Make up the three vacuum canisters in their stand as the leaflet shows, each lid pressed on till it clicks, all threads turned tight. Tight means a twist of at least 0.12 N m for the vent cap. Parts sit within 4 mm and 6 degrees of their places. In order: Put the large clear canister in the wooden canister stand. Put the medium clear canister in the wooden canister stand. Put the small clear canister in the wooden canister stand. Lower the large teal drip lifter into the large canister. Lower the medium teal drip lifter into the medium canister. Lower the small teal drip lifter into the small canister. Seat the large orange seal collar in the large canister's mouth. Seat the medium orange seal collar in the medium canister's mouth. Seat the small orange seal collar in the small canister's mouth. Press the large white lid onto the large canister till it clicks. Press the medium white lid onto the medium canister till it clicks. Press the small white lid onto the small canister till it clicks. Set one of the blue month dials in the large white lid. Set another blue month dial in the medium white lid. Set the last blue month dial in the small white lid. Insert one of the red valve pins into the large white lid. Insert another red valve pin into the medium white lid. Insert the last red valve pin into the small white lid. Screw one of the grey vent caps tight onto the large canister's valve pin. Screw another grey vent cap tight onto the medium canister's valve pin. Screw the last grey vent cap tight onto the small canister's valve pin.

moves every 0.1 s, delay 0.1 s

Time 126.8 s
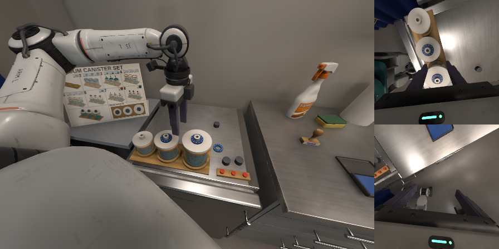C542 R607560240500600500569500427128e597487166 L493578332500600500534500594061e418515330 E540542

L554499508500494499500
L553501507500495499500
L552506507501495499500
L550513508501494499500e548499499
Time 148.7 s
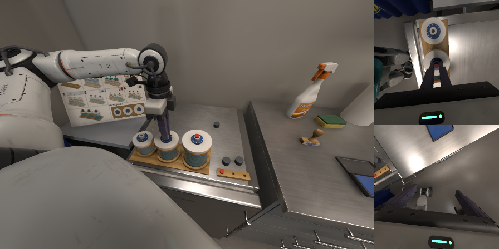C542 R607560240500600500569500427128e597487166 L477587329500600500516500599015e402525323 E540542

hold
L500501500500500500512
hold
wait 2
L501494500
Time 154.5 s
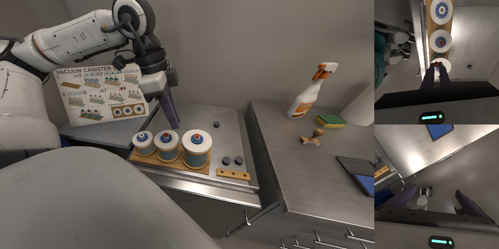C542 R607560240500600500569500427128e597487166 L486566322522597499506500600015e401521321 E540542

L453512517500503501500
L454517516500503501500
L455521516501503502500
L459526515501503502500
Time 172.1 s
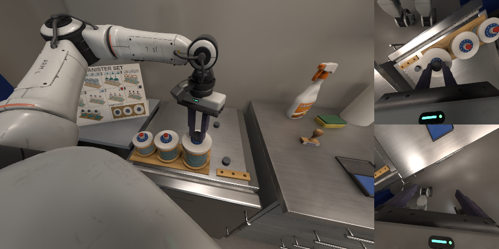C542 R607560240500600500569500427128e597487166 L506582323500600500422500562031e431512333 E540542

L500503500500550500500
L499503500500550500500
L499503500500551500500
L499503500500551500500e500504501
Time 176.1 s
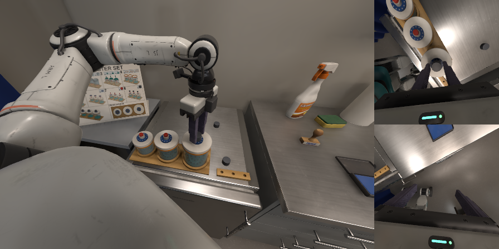C542 R607560240500600500569500427128e597487166 L506582323500600500557500582042e432516334 E540542

L500500500500500500477
hold
hold
hold
hold
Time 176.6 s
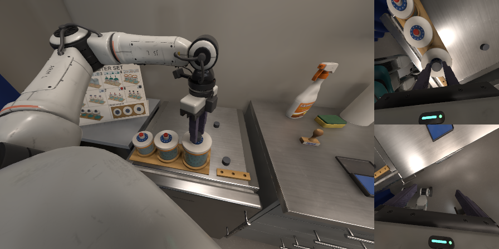C542 R607560240500600500569500427128e597487166 L506582323500600500557500582032e432516334 E540542

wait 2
L500503500
L500505500500504500500
L500505500500523500500
L500506501500543500500e499504501
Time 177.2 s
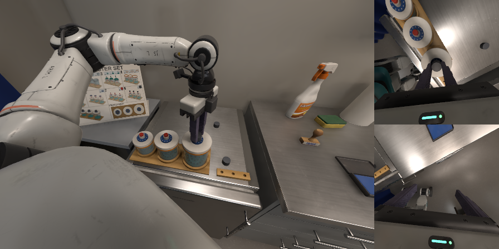C542 R607560240500600500569500427128e597487166 L506582323500600500562500578032e432516335 E540542

L500506501500552500500e499504501
L500506500500554500500e500505501
L500507501500555500500
L500507501500555500500
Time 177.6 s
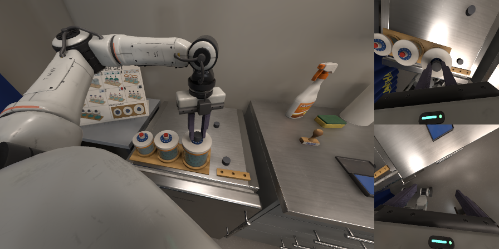C542 R607560240500600500569500427128e597487166 L506582323500600500599500512032e432517335 E540542

L500507501500554500500
L500507500500554500500e500505501
L500507500500554500500e499504501
L500507500500555500500e500505501
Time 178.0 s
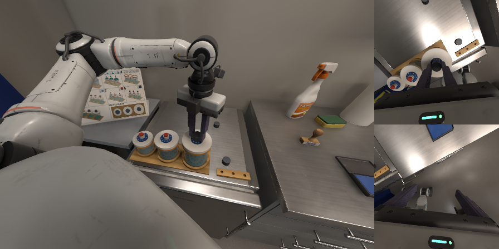C542 R607559240500600500569500427128e597487166 L506582323500600500576500436032e432520336 E540542

L500506500500555500500e501506501
L499506500500552501500e501505501
L499506500500533501500
hold
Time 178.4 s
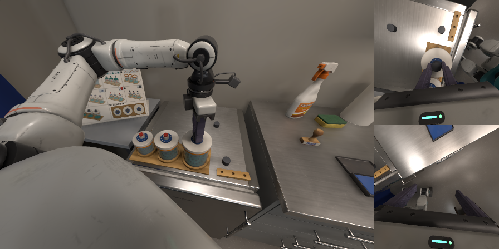C542 R607559240500600500569500427128e597487166 L506582323500600500512500401032e432521336 E540542

hold
hold
L499503500
L499501500499502501511
L499500500
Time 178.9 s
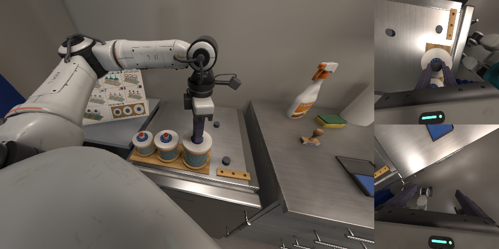C542 R607559240500600500569500427128e597487166 L506582323500600500508500400032e432521336 E540542

L500500500500501500500
hold
L500499500
L500490500500499500500
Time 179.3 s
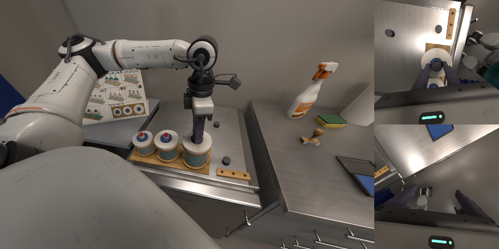C542 R607559240500600500569500427128e597487166 L506582323500600500507500400043e432521336 E540542

L503479499500497500505
L517474497500486500500
L531476496500475500500
L542489494500470500500
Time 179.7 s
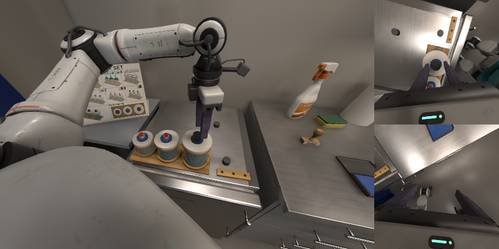C542 R607559240500600500569500427128e597487166 L511573323500600500522500402048e436518336 E540542

L546504493500468500500e546488498
L542521494500468500500
L535532496500468500500
L527541497500468499500
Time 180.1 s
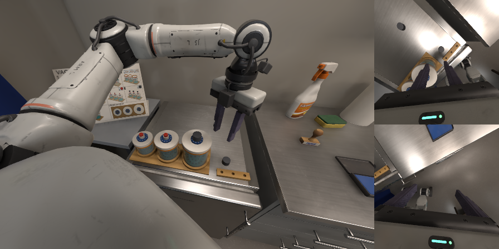C542 R607560240500600500569500427128e597487166 L529578320499600500565501424048e454513335 E540542

L520546498500469499500
L513549498500469499500
L508548499501470499500e510515501
L503539500501476499500
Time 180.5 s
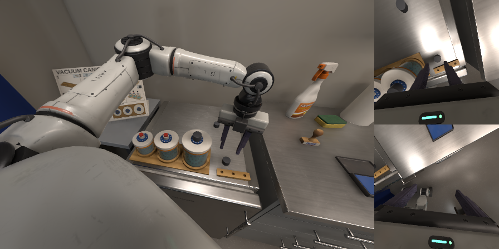C542 R607560240500600500569500427128e597487166 L538600319499600500595501468048e466522335 E540542

L501527500500483499500
L500514499500491499500
L500505500
hold
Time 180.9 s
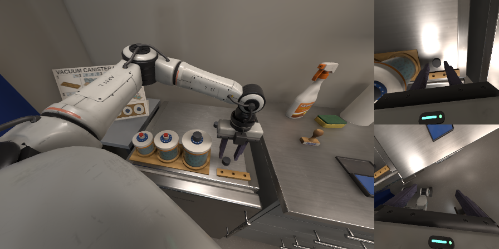C542 R607560240500600500569500427128e597487166 L538608318500600500599500484048e467525335 E540542

hold
L500507500
L500515500
L500518500
L501516500
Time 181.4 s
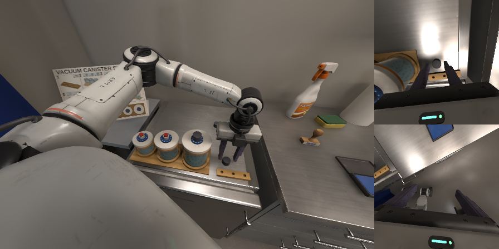C542 R607560240500600500569500427128e597487166 L538611319500600500599500484048e467527336 E540542

L501510500
L500505500500499500476
hold
hold
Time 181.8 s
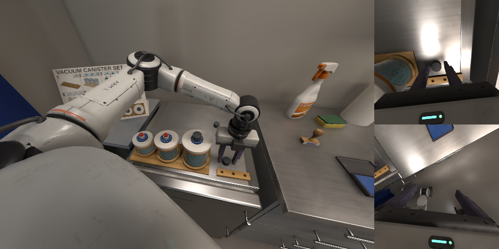C542 R607560240500600500569500427128e597487166 L538616319500600500599500485048e468529336 E540542

hold
hold
hold
L500498500
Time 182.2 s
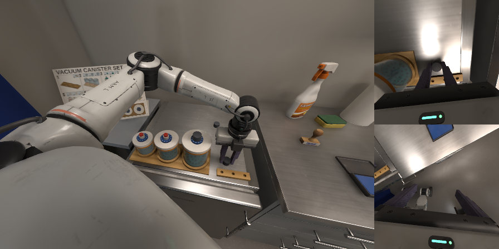C542 R607560240500600500569500427128e597487166 L538616319500600500599500485032e468529336 E540542

L499488500500496500500
L499476500500491500500
L497463500500481500500
L495453501500470500500
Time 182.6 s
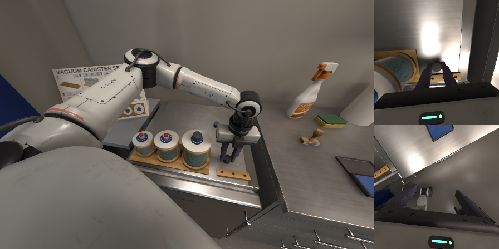C542 R607560240500600500569500427128e597487166 L538611319500600500600500492032e467526336 E540542

L491450502499466500500e487472497
L487451502499466500500
L481453503500465501500
L476456504500465501500
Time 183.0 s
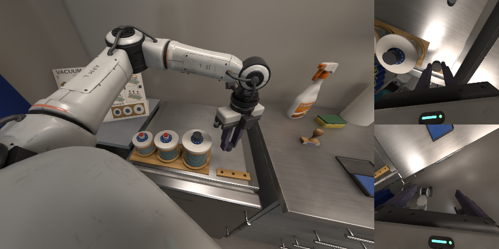C542 R607560240500600500569500427128e597487166 L533586320501600500589499546032e458513334 E540542

L469460505499466500490
L463466506499466500500
L458473507500465501500e459489494
L454481508500465501500e456494493
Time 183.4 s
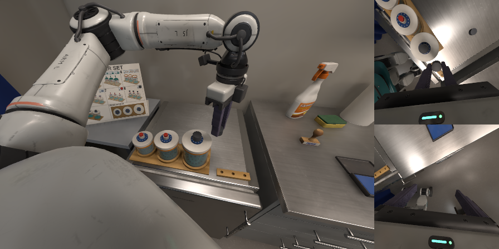C542 R607560240500600500569500427128e597487166 L518570322501600500553499585032e441506332 E540542

L451490508499465501500e453502493
L449497509499465501500
L449506509500466501500
L451514509500466501500
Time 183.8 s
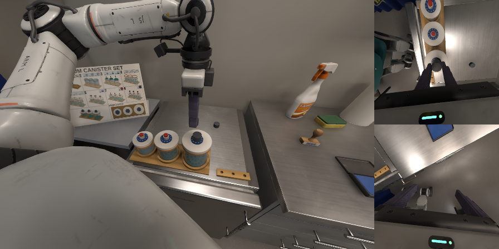C542 R607560240500600500569500427128e597487166 L497566326501600500502500600032e419511329 E540542

L455523508500465501500
L462530506500467501500
L475530504500473501500
L487525503500480501500
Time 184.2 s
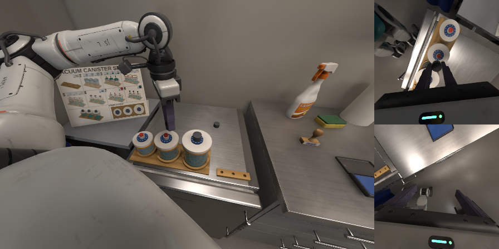C542 R607560240500600500569500427128e597487166 L480575328501600500458500591032e405521324 E540542

L495515501500489501500
hold
L500500500
hold
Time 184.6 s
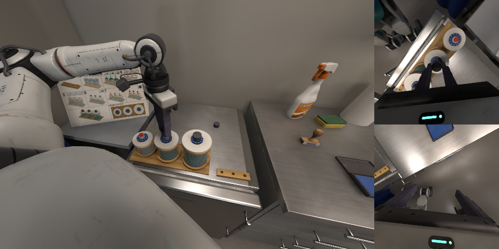C542 R607560240500600500569500427128e597487166 L476582329500600500441500581032e402525323 E540542

hold
L500501500
L500503500
L500506500
L500508500
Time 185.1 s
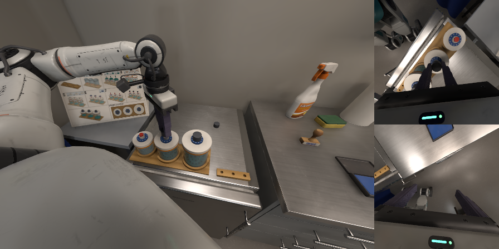C542 R607560240500600500569500427128e597487166 L476583329500600500441500581032e402525323 E540542

L500508500
L500507500
L500505500
hold
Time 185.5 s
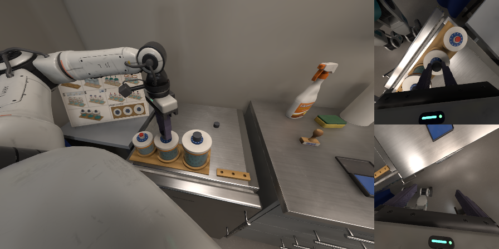C542 R607560240500600500569500427128e597487166 L476586329500600500441500581032e402526323 E540542

hold
L500502500500521500500
L500502500500543500500e499498499
L500502500500551500500
L500503500500551500500
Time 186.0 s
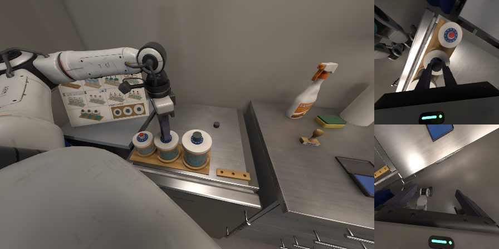C542 R607560240500600500569500427128e597487166 L476586329500600500469500595032e402526323 E540542

L500503500500551500500
L500503500500551500500
L500503500500551500500
L500503500500551500500e499498499
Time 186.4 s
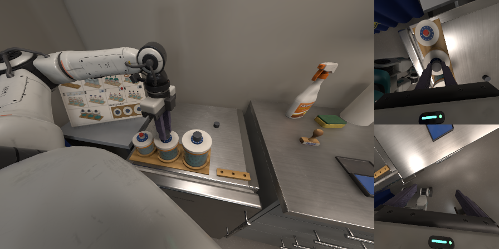C542 R607560240500600500569500427128e597487166 L476586329500600500545500589032e402526323 E540542

L500503500500552500500
L500503500500552500500
L500502500500551500500
L500502500500551500500
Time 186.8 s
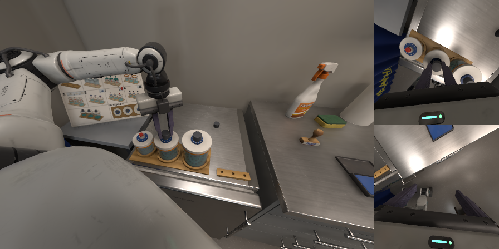C542 R607560240500600500569500427128e597487166 L476586329500600500595500532032e402526323 E540542

L500502500500551500500
L500501500500551500500
L500501500500551500500e501499500
L500501500500552500500
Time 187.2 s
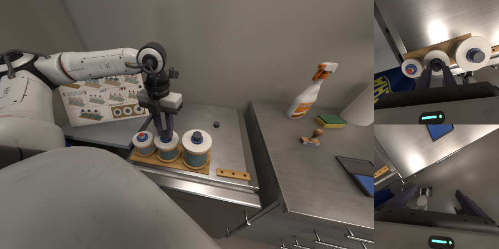C542 R607560240500600500569500427128e597487166 L476586329500600500590500457032e402527323 E540542

L500500500500552500500
L500500500500547500511
L500500500500528500500
L500500500500510500500
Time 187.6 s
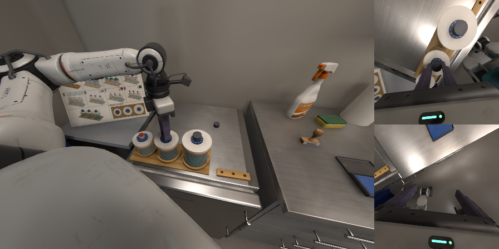C542 R607560240500600500569500427128e597487166 L476587329500600500535500406032e402527323 E540542

hold
hold
hold
L500500500500496500500
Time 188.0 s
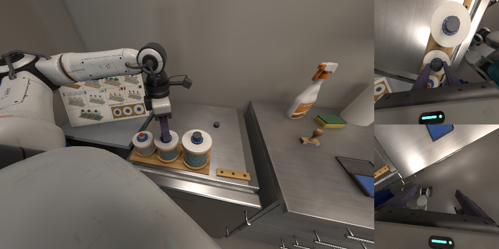C542 R607560240500600500569500427128e597487166 L476587329500600500526500404043e402527323 E540542

L500500500500477500500e500496499
L500500500500457500500
L500499500500449500500
L500500500500447500500
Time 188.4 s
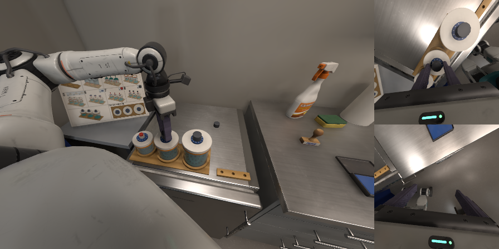C542 R607559240500600500569500427128e597487166 L476586329500600500557500418043e402526323 E540542

L500500500500447500500
L500500500500447500500
L500500500500447500500e498497499
L500500500500447500500
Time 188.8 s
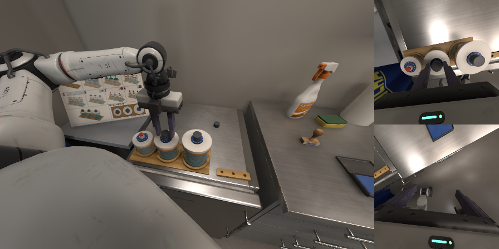C542 R607559240500600500569500427128e597487166 L476586329500600500599500485043e402527323 E540542

L500500500500447500500
L500501500500447500500
L500500500500447499500
L500500500500447499500e498498498
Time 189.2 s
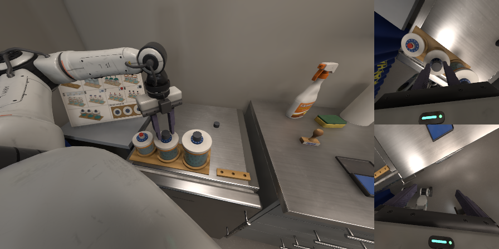C542 R607560240500600500569500427128e597487166 L476586329500600500578500562043e402526323 E540542

L500500500500447500500
L501500500500447500500
L500500500500447500500
L500500500500447500500
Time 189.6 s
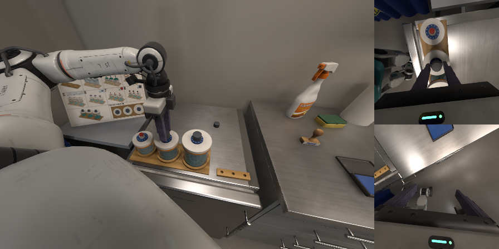C542 R607559240500600500569500427128e597487166 L476586329500600500508500600043e402526323 E540542

L500500500500447500500
L500500500500448500500e499496499
L500500500500448500500
L500500500500447500500
